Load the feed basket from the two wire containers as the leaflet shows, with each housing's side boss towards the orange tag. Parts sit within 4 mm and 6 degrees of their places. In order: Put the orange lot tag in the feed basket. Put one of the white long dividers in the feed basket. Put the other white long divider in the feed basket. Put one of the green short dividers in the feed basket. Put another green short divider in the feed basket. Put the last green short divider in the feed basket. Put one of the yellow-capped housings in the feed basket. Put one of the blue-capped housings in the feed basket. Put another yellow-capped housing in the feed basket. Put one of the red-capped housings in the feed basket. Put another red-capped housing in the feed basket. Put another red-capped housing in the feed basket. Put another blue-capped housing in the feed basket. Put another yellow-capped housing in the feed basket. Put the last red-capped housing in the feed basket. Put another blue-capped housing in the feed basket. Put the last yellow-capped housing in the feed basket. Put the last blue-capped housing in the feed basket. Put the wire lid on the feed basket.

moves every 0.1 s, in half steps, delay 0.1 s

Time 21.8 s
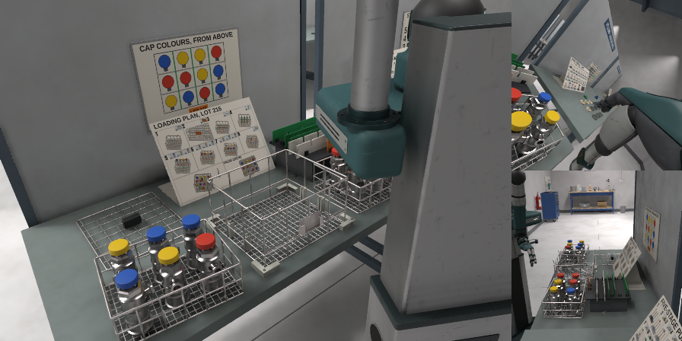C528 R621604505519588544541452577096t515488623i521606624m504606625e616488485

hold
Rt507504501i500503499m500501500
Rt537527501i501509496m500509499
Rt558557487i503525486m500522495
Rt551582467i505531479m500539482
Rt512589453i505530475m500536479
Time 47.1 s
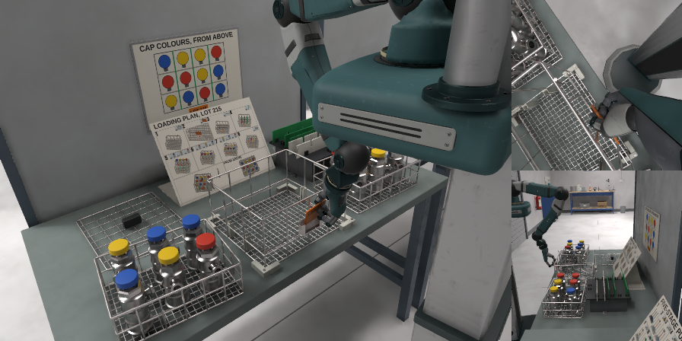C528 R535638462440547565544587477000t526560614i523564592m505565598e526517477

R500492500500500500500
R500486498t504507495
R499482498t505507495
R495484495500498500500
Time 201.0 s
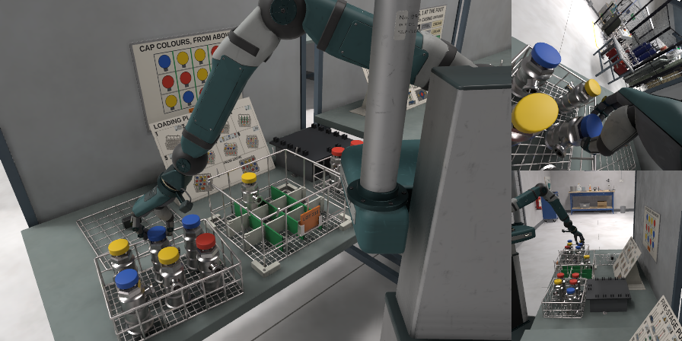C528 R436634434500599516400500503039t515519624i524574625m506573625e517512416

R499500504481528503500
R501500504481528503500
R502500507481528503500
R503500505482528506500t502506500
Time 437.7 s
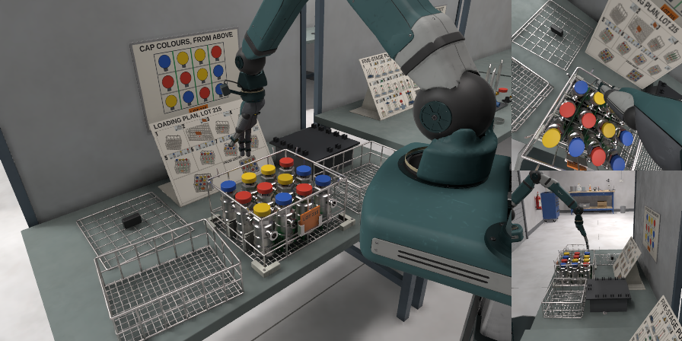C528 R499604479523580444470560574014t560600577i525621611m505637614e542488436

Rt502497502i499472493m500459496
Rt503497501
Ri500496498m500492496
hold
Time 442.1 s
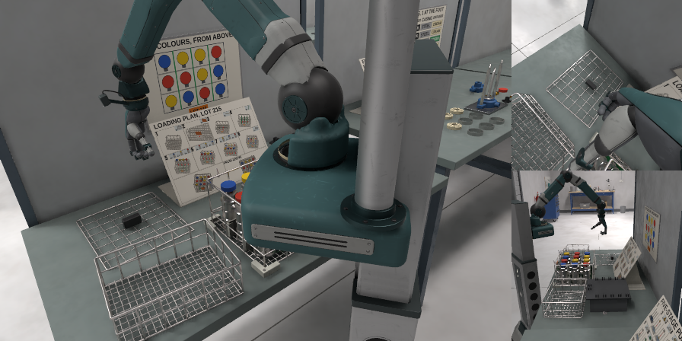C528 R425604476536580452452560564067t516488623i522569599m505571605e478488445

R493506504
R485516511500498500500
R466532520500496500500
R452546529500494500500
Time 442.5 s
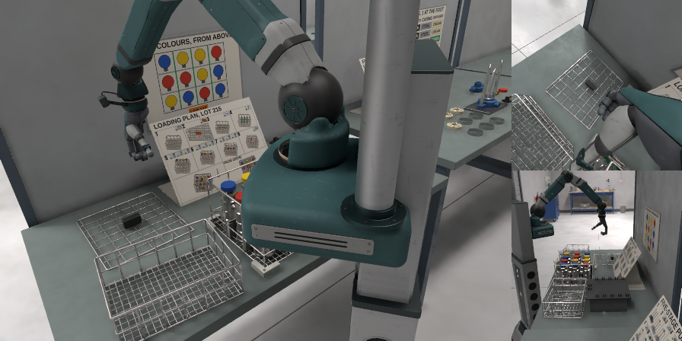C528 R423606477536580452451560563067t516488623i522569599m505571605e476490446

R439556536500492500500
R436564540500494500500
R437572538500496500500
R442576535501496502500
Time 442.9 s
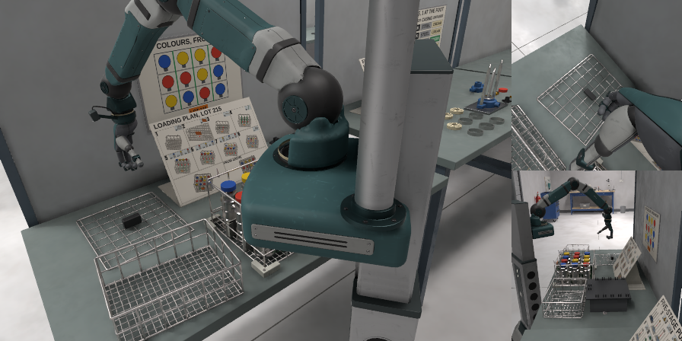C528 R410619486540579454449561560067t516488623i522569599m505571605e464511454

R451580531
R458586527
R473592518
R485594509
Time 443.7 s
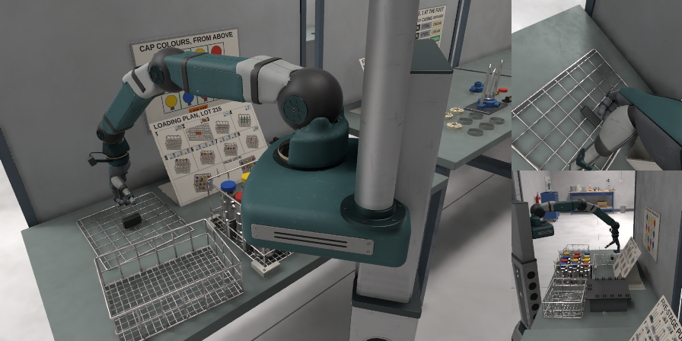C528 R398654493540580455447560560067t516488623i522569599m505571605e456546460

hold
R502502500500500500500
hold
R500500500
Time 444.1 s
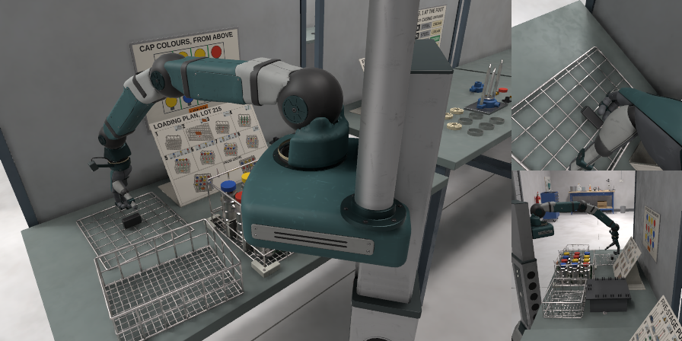C528 R398655493540580455447560560067t516488623i522569599m505571605e456546460

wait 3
Rt499514502
Rt498524503
Rt498529503
Rt500526500
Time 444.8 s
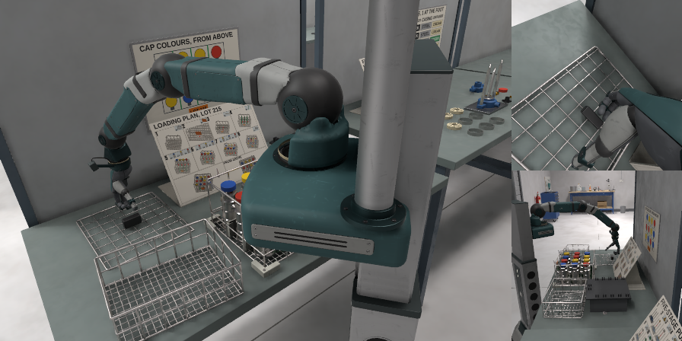C528 R398655493540580455447560560056t515499625i522569599m505571605e456546460

Rt501519498
hold
Rt501505499
hold
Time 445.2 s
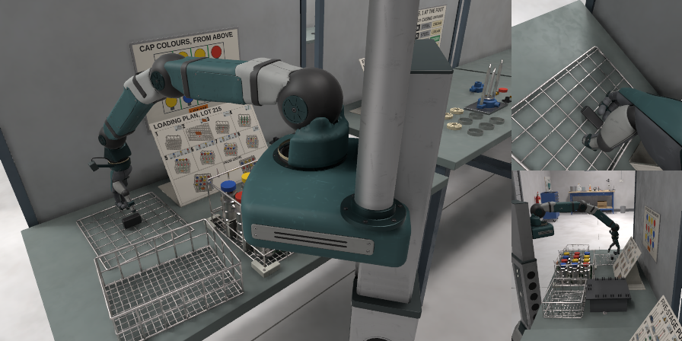C528 R398655493540580455447560560028t515527624i522569599m505571605e456546460

hold
R500504500
R498510500
R498520501
R498528501
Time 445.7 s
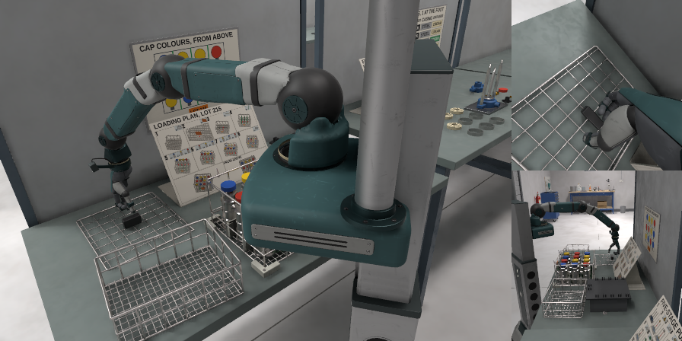C528 R398656493540580455447560560027t515527625i522569599m505571605e456549460

R498532501
R498532500
R500528500
R502522500
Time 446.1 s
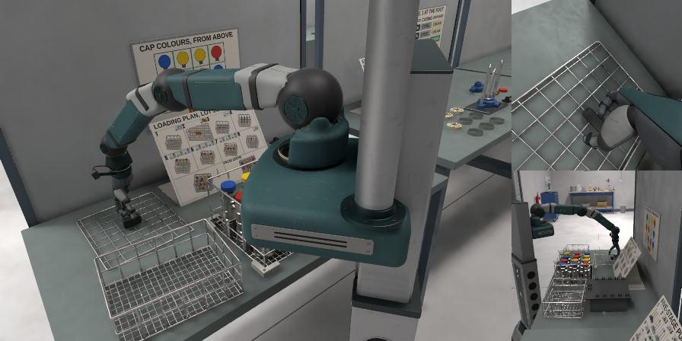C528 R397663493540580455447560560027t515527625i522569599m505571604e456557459

R500512500
R500506500
hold
hold
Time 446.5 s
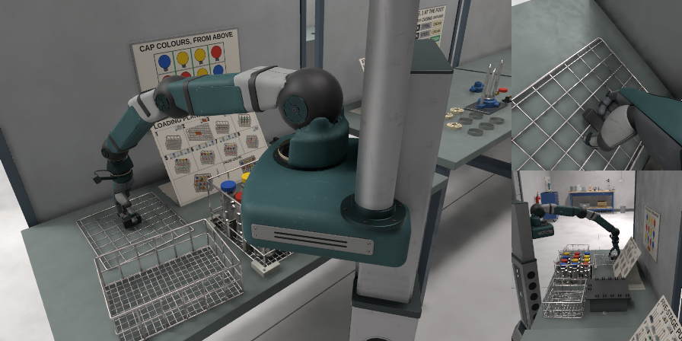C528 R397665494540580455447560560027t515527625i522569599m505570604e456559459

hold
Rt501518498
Rt502524495
Rt503524494
Rt503521492
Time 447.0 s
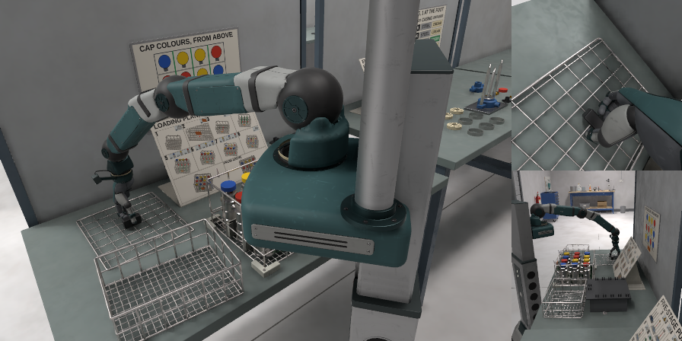C528 R398665494540580455447560560015t516540623i522569599m505571604e456558459

Rt505529486
Rt504529485
Rt504529485
hold
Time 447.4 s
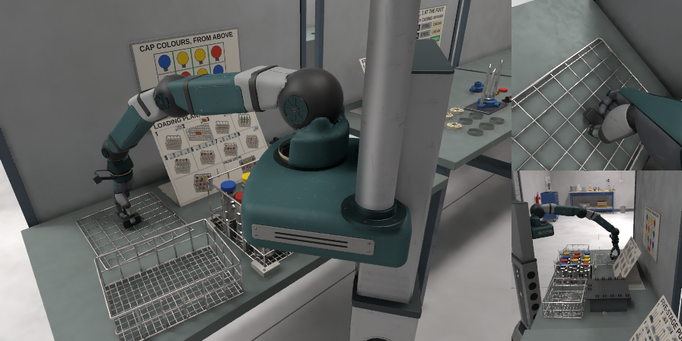C528 R397665494539580455447560560013t516544623i522571599m505573604e456558459

Rt504527486
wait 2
R500500498
R502492499500500500500
R500482498
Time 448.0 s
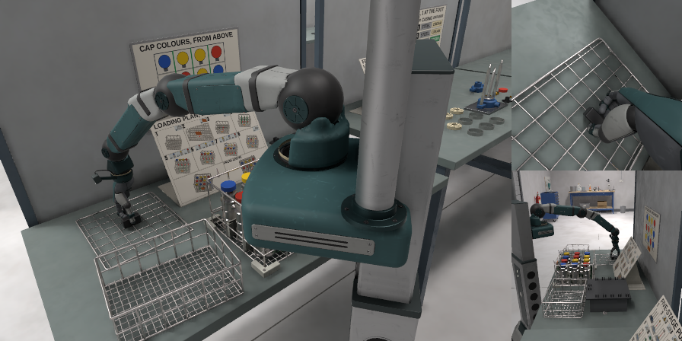C528 R398665493539580455447559560013t517545622i522572599m505575604e456556459

R500468500
R500450500
R500434502
R500420502
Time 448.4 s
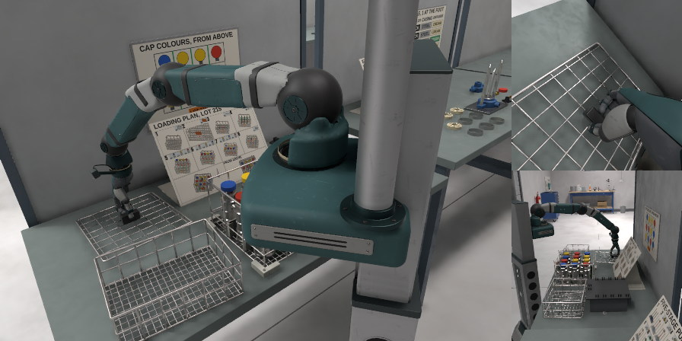C528 R398657493539581455447559560014t517547622i522575600m505576606e456546459

R500412500
R500408500
R500406502
R500408502
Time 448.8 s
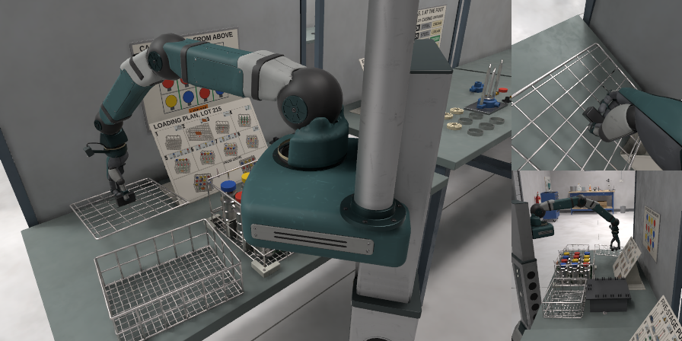C528 R398639493539581455447559560014t517547622i522575600m505577606e457530458

R500408500
R500410500
R498408500
R500410500
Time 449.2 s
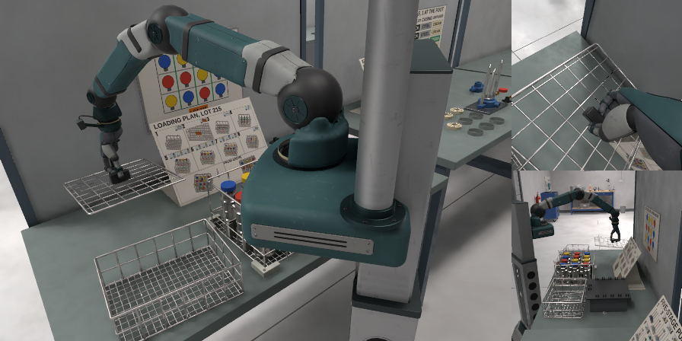C528 R398619493539581455447559560014t517547622i522575600m505577606e461518456

R500410500
R502412500
R506414501500502500500
R523428499500506500500
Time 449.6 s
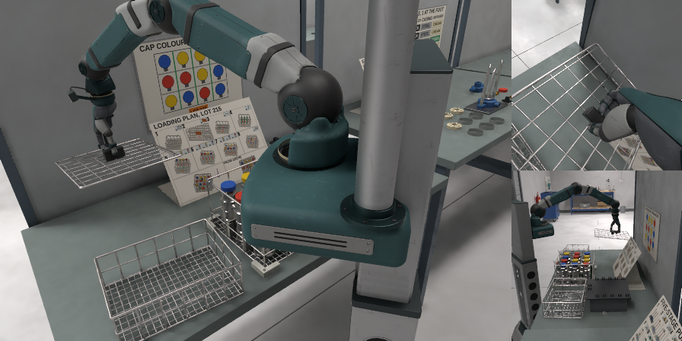C528 R398600493539581455447559560014t517547622i522575600m505577606e464508453

R540448498500512500500
R561468497500518500500
R577484497498524500500
R587494497498528500500
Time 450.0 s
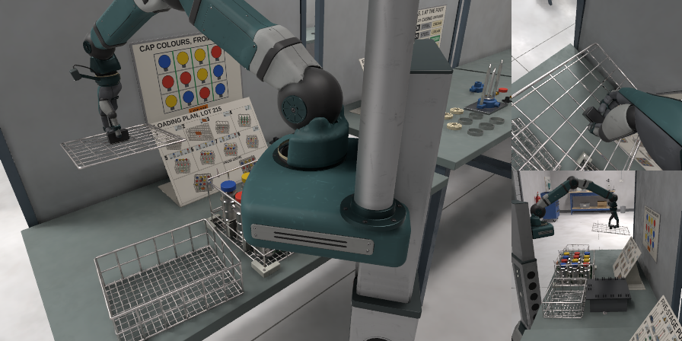C528 R408591493534581451454559566014t516547622i522575600m505577606e474496451

R589496497500528500500
R591496498500530500500
R592496496498530500500
R590498496498530500500
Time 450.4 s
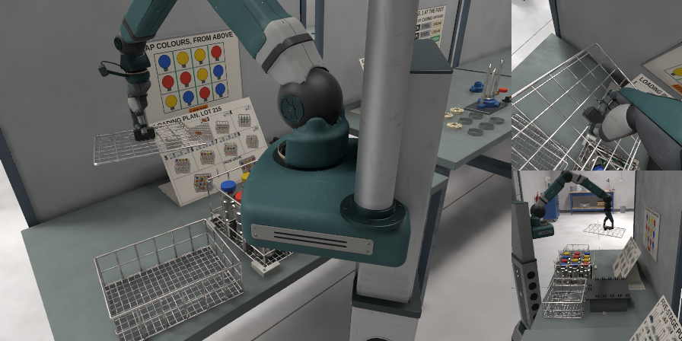C528 R427591491522580445470559575014t516547622i522575600m505577606e486484448

R590498496500532500500
R592498496500532500500
R592500496498532500500
R590504496498534500500
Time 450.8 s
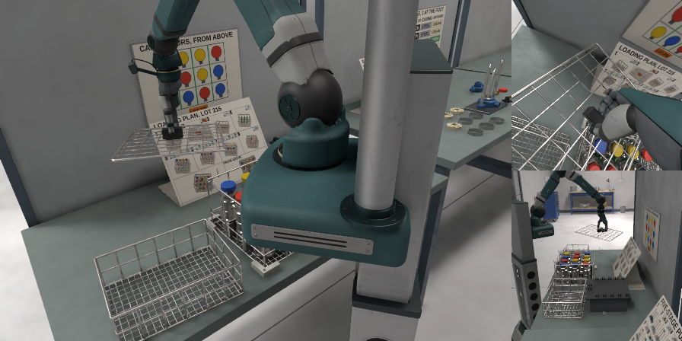C528 R444591490509580441486559579014t516547622i522575600m505577606e494478446

R588510495500534500500
R586516495500534500500
R584518494500534500500
R581520496500536500500
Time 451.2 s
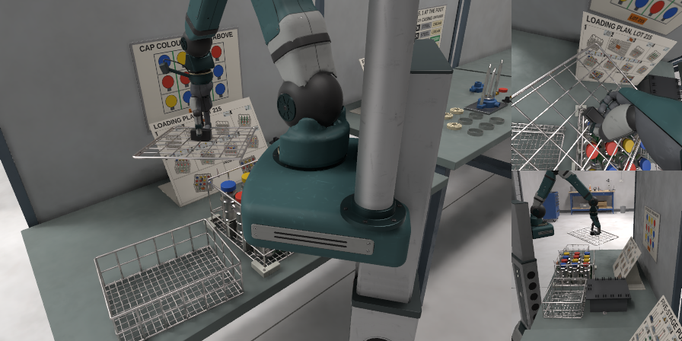C528 R463593489494580441507560580014t516547622i522575600m505577606e504474443

R579520497498536500500
R577520497498534500500
R578518495500534500500
R573518496500534500500
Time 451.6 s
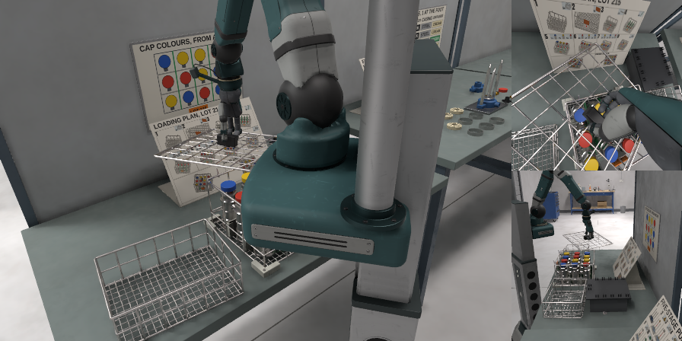C528 R480598488478580444529560574014t516547622i522575600m505577606e511472442

R571518495500536500500
R569518495500536500500
R569516495500534500500
R565518496500532500500
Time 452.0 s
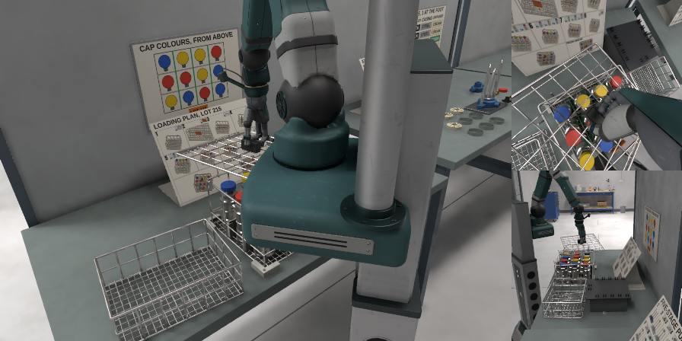C528 R497603486462580453550560562014t516547622i522575600m505577606e518471442

R559520496500530500500
R544522497500524500500
R529522499500516500500
R515516500500508500500
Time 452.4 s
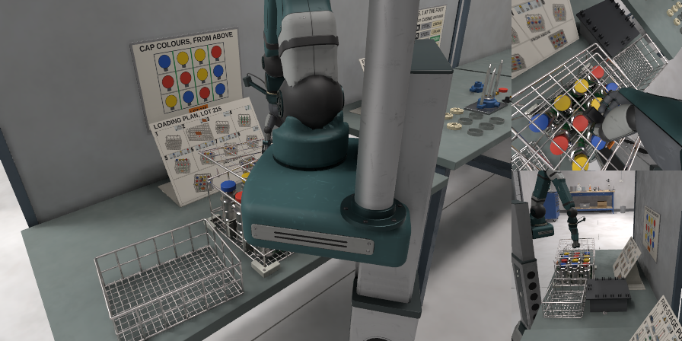C528 R508607486454580461561560552014t516547622i522575600m505577606e522471444

R506508501
hold
hold
hold
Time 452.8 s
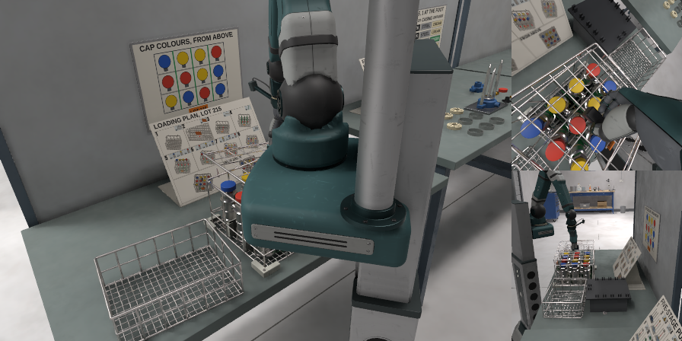C528 R510610486453580463563560549014t516547622i522575600m505577606e522473447

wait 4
R500502500
R502508500
R501514502502498500500
R501518502
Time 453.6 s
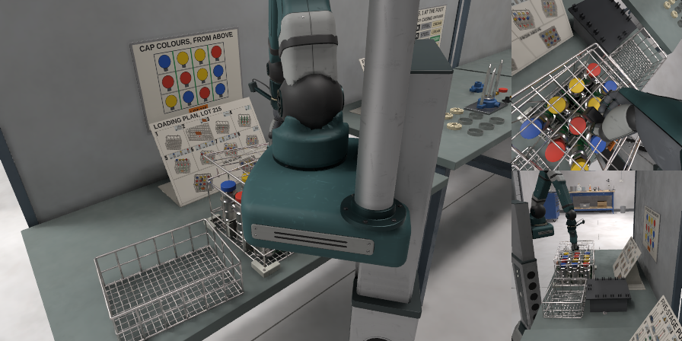C528 R510611486453580463563560550014t516547622i522575600m505577606e522474449

R502518500500498500500
R502516500
R500514500
R500514500
